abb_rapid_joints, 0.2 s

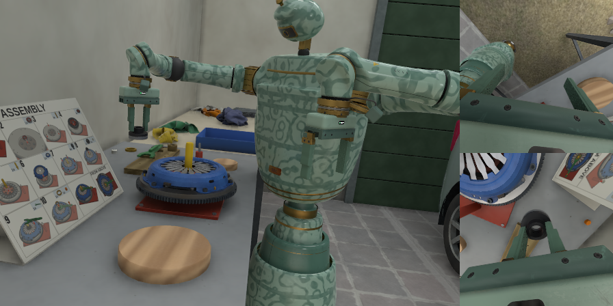R joints 103 36 -87 85 131 -117 0, 552 -213 184, 1 1 -100, 100 -2 1, 33. L joints 116 82 -99 124 136 -117 -6, 374 363 191, 1 1 -100, 100 3 1, 110. Torso joints 287. Base. Camera 996 839 386, -59 -77 -23, -80 59 9
T_ROB_R: MoveAbsJ [102.9,35.7,-87.2,85.0,131.2,-116.9,-0.3], vmax, fine, tool0;
T_ROB_R: g_MoveTo 33.3;
T_ROB_L: MoveAbsJ [116.2,82.0,-98.5,124.4,135.8,-117.1,-6.3], vmax, fine, tool0;
T_ROB_L: g_MoveTo 110.0;
Set_torso [286.8];
Set_base [0.0,0.0,0.0];

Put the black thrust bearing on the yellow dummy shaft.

T_ROB_R: MoveAbsJ [106.1,31.5,-88.8,88.8,134.6,-116.5,7.6], vmax, fine, tool0;
T_ROB_R: g_MoveTo 0.2;
T_ROB_L: MoveAbsJ [116.2,82.1,-98.5,124.5,135.8,-117.0,-6.4], vmax, fine, tool0;
Set_base [0.1,0.1,0.0];
